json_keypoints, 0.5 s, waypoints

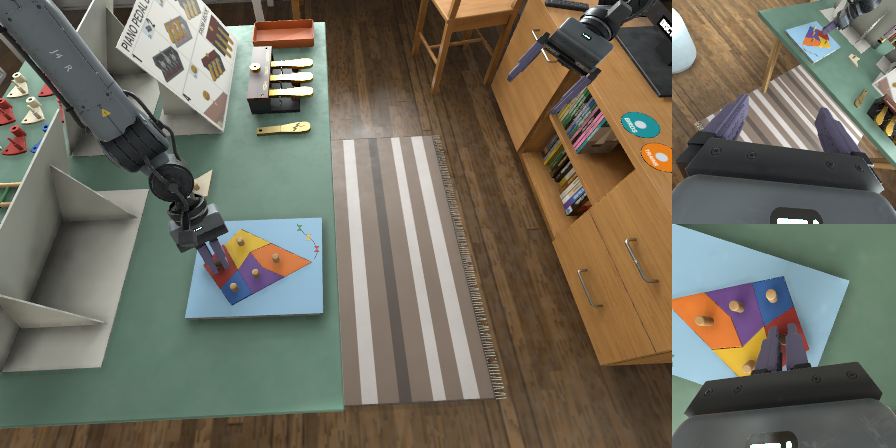R 334 -536 823, 44 -6 -90, -6 -100 4, 12. L 456 144 1028, 5 -82 -58, -97 -17 16, 94. Camera 717 -476 1494, -42 25 -87, 55 84 -2
{"right": {"points": [281.2, -529.0, 930.6, 334.7, -520.1, 822.3, 332.7, -552.4, 823.5]}, "left": {"points": [450.3, 242.2, 1096.8, 400.9, 134.3, 1037.1, 511.5, 154.2, 1018.3]}}

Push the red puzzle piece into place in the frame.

{"right": {"points": [266.5, -532.9, 920.6, 331.0, -527.5, 819.0, 329.8, -547.4, 819.1]}, "left": {"points": [450.1, 242.2, 1096.7, 400.7, 134.3, 1037.1, 511.4, 154.3, 1018.3]}}
